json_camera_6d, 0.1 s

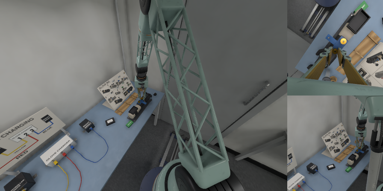R -18 22 1009, 0 72 69, -100 0 1, 24. Base. Head -14 44. Camera 857, 0 -72 -69
{"arm": {"position": [-0.018, 0.022, 1.009], "rotation": [-0.010, 0.690, -0.724, -1.000, -0.005, 0.010], "gripper": 0.024}, "base": [0.000, 0.000, 0.000], "head": [-0.252, 0.764]}

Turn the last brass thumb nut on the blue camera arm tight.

{"arm": {"position": [-0.018, 0.022, 1.009], "rotation": [-0.352, 0.645, -0.678, -0.936, -0.241, 0.256], "gripper": 0.015}, "base": [0.000, 0.000, 0.000], "head": [-0.252, 0.764]}
